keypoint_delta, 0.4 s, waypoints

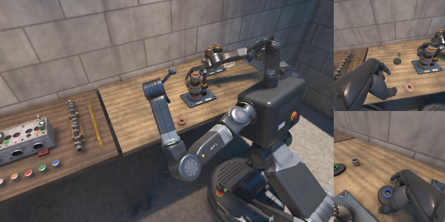R 133 802 1186, -38 87 -32, -65 0 76, 59, tips 15 -3 125, 15 97 126, 6 43 74, -10 41 66, -21 39 59. L -41 587 737, 40 87 30, 59 0 -81, 26, tips 15 -18 125, 15 -75 125, 7 -43 74, -10 -40 66, -22 -39 59. Base. Camera 842, -3 67 74, 100 5 0

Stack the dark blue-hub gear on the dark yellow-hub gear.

R499525499496499506505499496t500504500i500497500m500500499r500500500l499500499 L500500500497500504503500497t500500500i500501500m500500500r500500500l500500499 B500500500
